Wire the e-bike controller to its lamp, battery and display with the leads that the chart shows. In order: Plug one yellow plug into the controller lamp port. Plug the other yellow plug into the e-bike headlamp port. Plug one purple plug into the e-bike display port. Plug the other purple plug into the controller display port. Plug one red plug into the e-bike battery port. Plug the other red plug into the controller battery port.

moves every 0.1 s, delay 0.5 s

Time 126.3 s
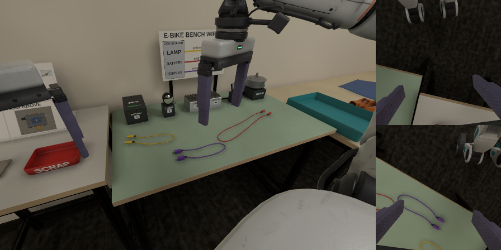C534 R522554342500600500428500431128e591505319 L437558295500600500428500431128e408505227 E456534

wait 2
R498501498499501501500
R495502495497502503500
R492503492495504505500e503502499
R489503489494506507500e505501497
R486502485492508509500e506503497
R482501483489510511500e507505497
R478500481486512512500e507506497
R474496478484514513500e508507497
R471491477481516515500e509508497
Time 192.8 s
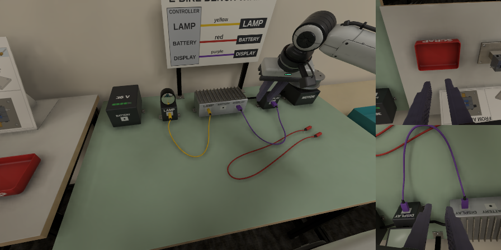C544 R573586373506592539401500514026e619536291 L379552292489591540404500472026e367528202 E484544

R543514489499528500500
R540519490499524500500
R535522491500519500500
R523520494500512500500
R511516497
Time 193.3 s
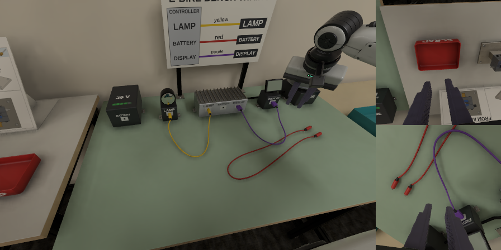C544 R599587366525593529423500564026e624536285 L379552292489591540404500472026e367528202 E484544

R504509499
hold
hold
hold
hold
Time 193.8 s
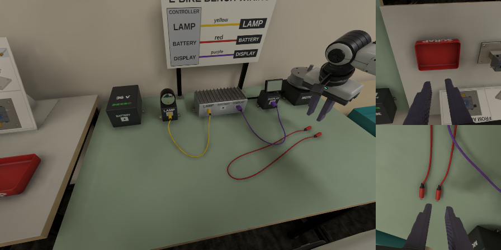C544 R619598361533593516455501589026e627539281 L379552292489591540404500472026e367528202 E484544

R499511501
R498522501501499500500
R499526500501498500500
R499524500
R499517500
R500509500
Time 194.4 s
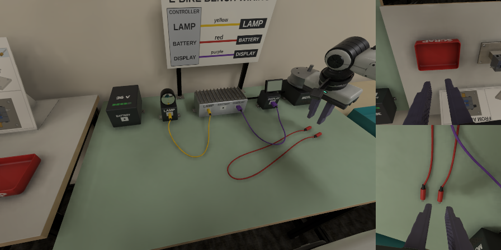C544 R619600360533593516455501589026e627539281 L379552292489591540404500472026e367528202 E484544

hold
hold
R500500500500500501474
hold
hold
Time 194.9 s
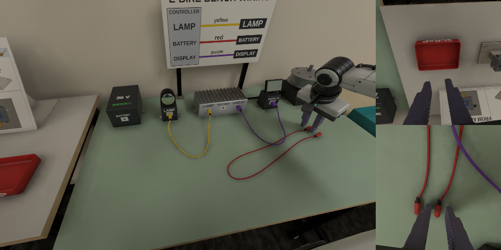C544 R619611361533593517453500588026e627541281 L379552292489591540404500472026e367528202 E484544

hold
hold
hold
hold
hold
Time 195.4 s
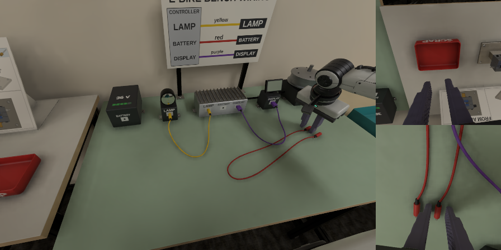C544 R619612361532593517453500588026e627541281 L379552292489591540404500472026e367528202 E484544

R498492499
R494483499
R481474498500499500500
R466469496500497500500
R452470494501495500500
R444475493502492501500e492494514
R440482494502488501500e491494515
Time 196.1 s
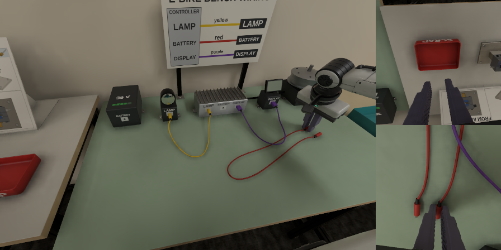C544 R618611360532593518453500588010e627541280 L379552292489591540404500472026e367528202 E484544

R439486494502486502500e489496516
R438489494502485503500e487497517 Le500501500
R437491494503484503500e484498519
R436493494503484503500e481498521
R436494494502485504500e477497523
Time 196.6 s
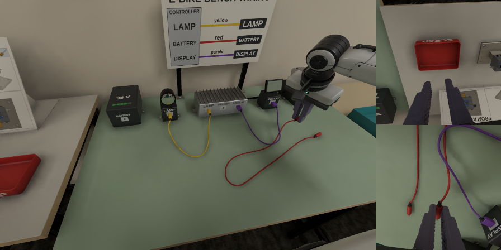C544 R594595358529593524444497583010e623538286 L379552292488591540404500472026e367528202 E484544

R436495495502485504500e475496523
R436496495503485504500
R436498494502485504500
R435499495502485504500
R436500495502484504500
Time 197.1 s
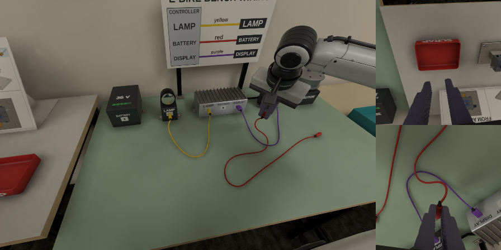C544 R563590355518592535424491565010e616536295 L379552292489591540404500472026e367528202 E484544

R435501495502484504500e463499518
R435502496502485504500
R435502496501485504500
R436504496501484505500
R436505497501484505500e462505509
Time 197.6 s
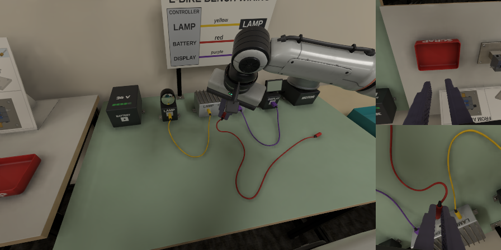C544 R524588351500591541409483537010e595537310 L379552292488591540404500472026e367528202 E484544

R436507499501485505500e460503507
R436508500501485504500
R437510502501487504500
R438513505501489504500
R444518510501492503500
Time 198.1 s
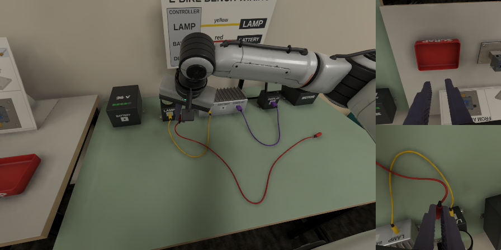C544 R491589349483590541404476512010e577538317 L379552292488591540404500472026e367528202 E484544

R454520514501496502500
R472518515e474508493
R488514513e488505496
R497508508e495502499
hold
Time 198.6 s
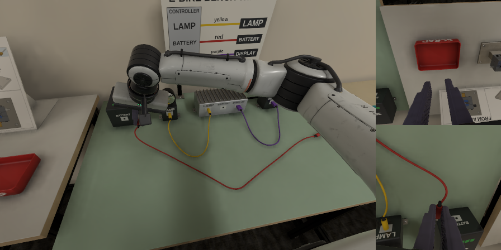C544 R456594349467588535405470487010e552541318 L379551292488591540404500472026e367528202 E484544

hold
hold
hold
hold
R498502504499499500500 Le500496498
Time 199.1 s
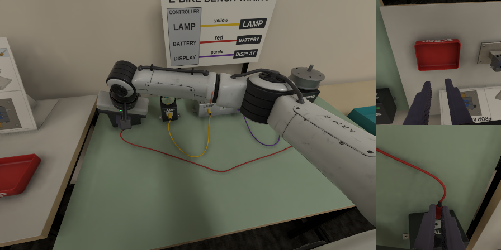C544 R441603355465587534407469483011e539545315 L379552292488591540404500472026e367528202 E484544

R497504508
R497503507499500500500
R498501506
R499499506
R499499506
R499500506
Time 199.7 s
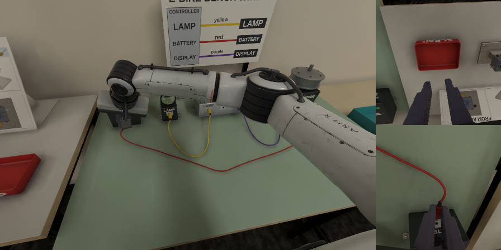C544 R441604356465587533407469483011e538545315 L379552292489591540404500472026e367528202 E484544

R498501508
R498501509
R498501511
R498501512
R498501513
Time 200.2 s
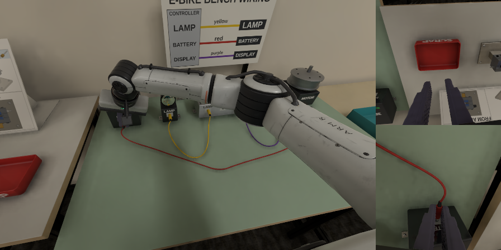C544 R440605359465588532407469483011e536546315 L379553292488591540404500472026e367528202 E484544

hold
hold
hold
R499501504
R500501499
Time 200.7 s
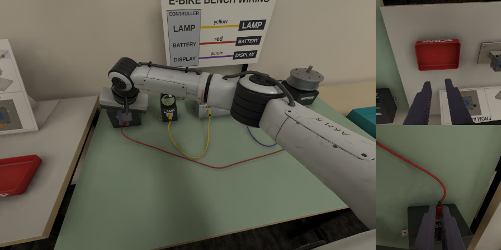C544 R440605362465589531406469483011e533546314 L379553292488591540404500472026e367528202 E484544

hold
hold
R500500499
hold
R500501499500500500515
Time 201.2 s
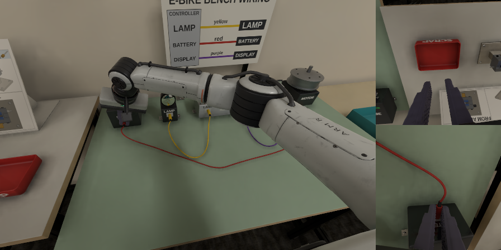C544 R440605361465588532406469483011e534546314 L379553292489591540404500472026e367528202 E484544

R500501500
hold
R500500501
hold
hold
R500500500
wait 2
